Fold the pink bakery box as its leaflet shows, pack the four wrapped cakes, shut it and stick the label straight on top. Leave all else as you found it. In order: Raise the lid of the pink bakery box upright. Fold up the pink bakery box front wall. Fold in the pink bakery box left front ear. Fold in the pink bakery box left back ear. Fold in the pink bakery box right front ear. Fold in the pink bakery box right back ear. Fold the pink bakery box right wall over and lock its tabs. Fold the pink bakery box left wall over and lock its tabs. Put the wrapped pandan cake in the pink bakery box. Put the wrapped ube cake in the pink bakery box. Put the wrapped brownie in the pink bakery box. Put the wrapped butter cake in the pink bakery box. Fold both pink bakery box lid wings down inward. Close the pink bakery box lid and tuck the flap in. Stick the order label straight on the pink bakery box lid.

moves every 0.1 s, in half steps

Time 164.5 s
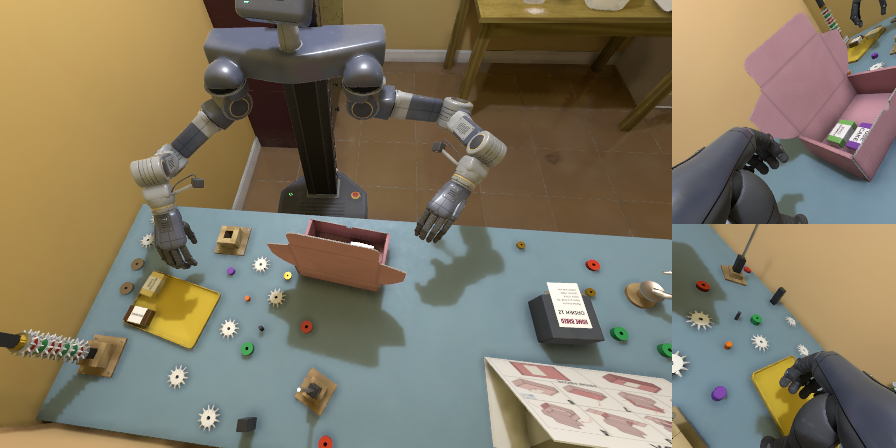C560 R383687335502600491518491402059t515510625i521584625m504584625r487584622l472586609e346686420 L548681350480595476563531571061t515492624i521415626m504415625r487415622l472412609e582673448

R401504436497530501500e495486497
R404506431497528501500e501480484
R408508426497526501500
R412512419499524502500
R416512413499524502500
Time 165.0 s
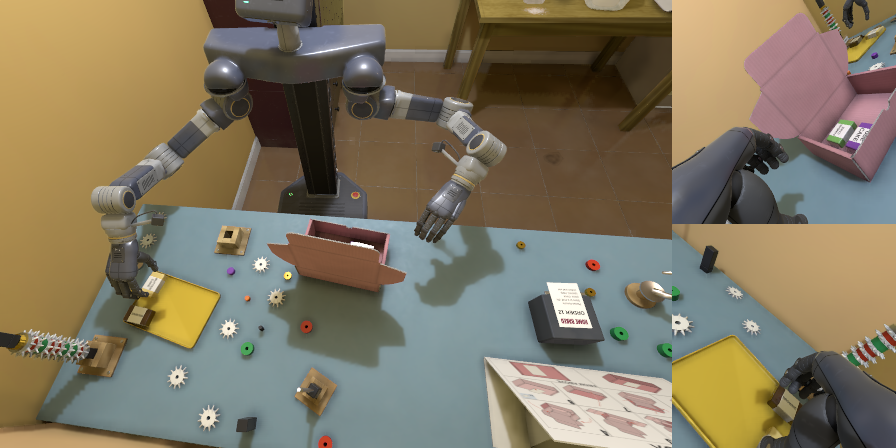C560 R356690315500600490492490401059t515510625i521584625m504584625r487584622l472586609e346680415 L548681350480595476563531571061t515492624i521415626m504415625r487415622l472412609e582673448

R423514410499522502500
R429514412497520501500
R457508442497512501500
R487502479
hold
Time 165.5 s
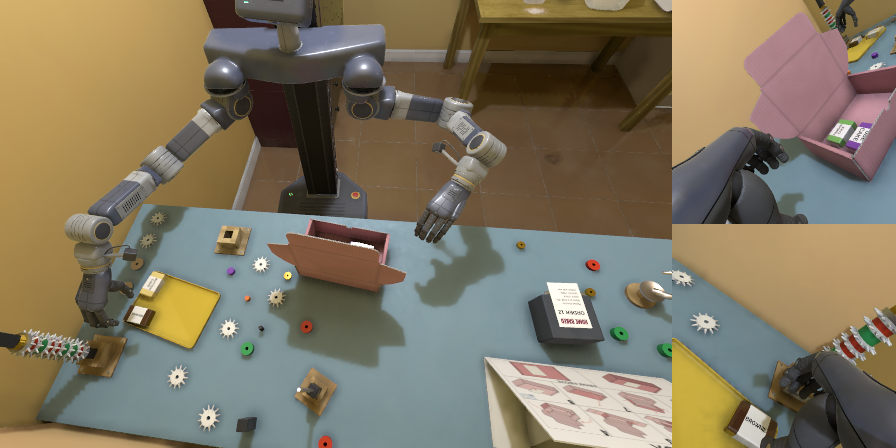C560 R343693299498600490481490402059t515510625i521584625m504584625r487584622l472586609e353671403 L548681350480595476563531571061t515492624i521415626m504415625r487415622l472412609e582673448

hold
hold
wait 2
R503498499
hold
hold
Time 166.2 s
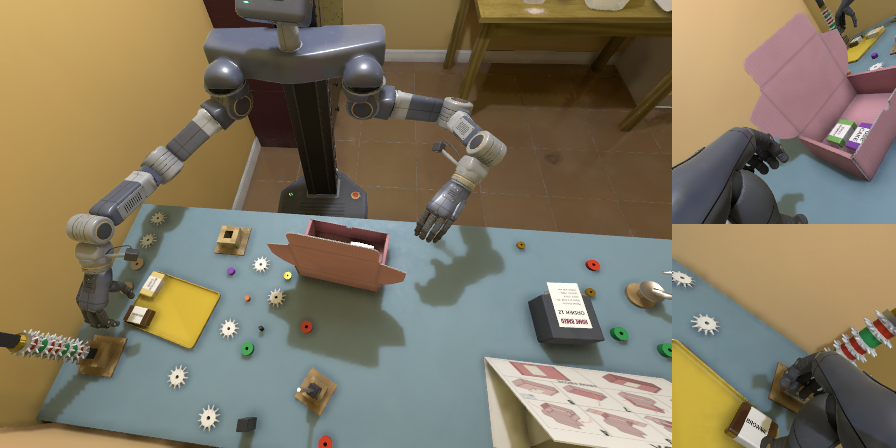C560 R344693299498599490481490402059t515510625i521584625m504584625r487584622l472586609e353671403 L548681350480595476563531571061t515492624i521415626m504415625r487415622l472412609e582673448

hold
R499534502500502500500t500499500m500501500r500501500l500501500e499514504
R499568502500504500500e501532510
R499572502e503536509
R501558503
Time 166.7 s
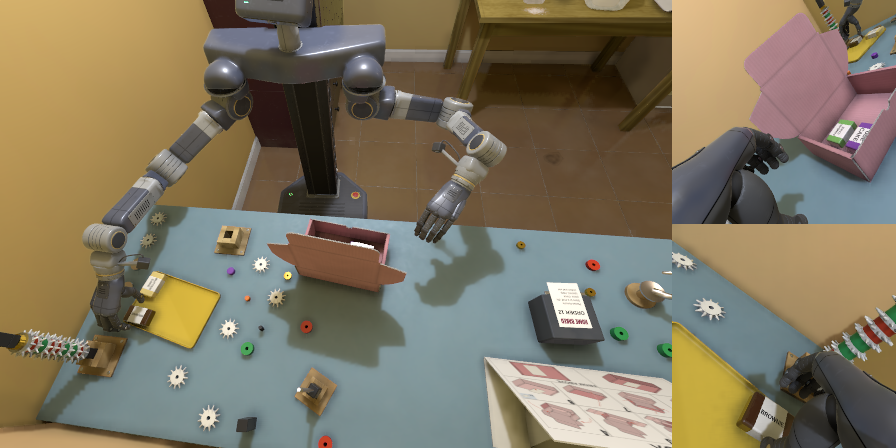C560 R344706299498599490479490403060t515510625i521584625m504585625r487585622l472587609e353677405 L548681350480595477563531571061t515492624i521415626m504415625r487415622l472412609e582673448

R501546503
R499536502t500503500i500496500m500496500r500496500l500495500
R499520502t500504500i500495500m500495500r500495500l500494500
Rt500504500i500495500m500495500r500495500l500494500
R502498501t500504500i500495500m500495500r500495500l500494500
